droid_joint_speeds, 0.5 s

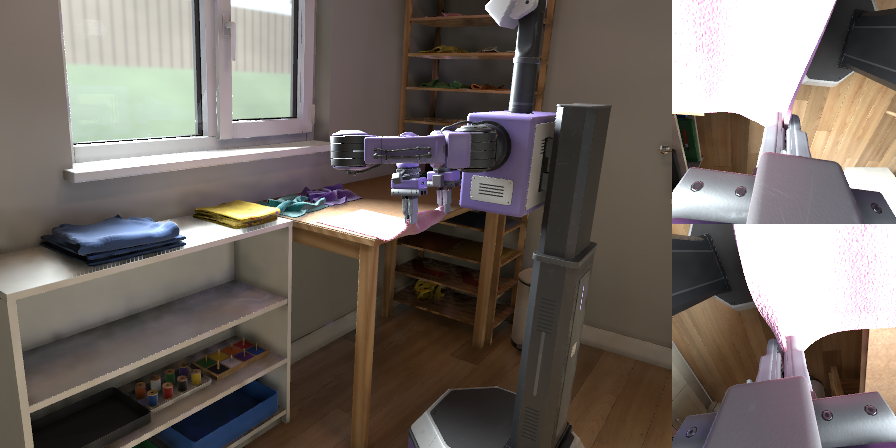R joints 73 51 98 137 -55 -116 36, 298 -122 852, -13 1 -99, 99 -5 -13, 7. L joints 87 42 85 131 -55 -105 29, 308 85 853, -14 1 -99, -99 5 14, 6. Torso joints 683. Base. Camera -434 1481 1243, 57 -78 -25, -80 -59 3

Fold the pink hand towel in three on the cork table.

[0.16, -0.11, 0.05, -0.43, 0.39, -0.15, -0.20, 0.93, 0.09, -0.12, 0.08, -0.44, 0.39, -0.21, -0.21, 0.94, 0.000, 0.000, 0.000, 0.000]
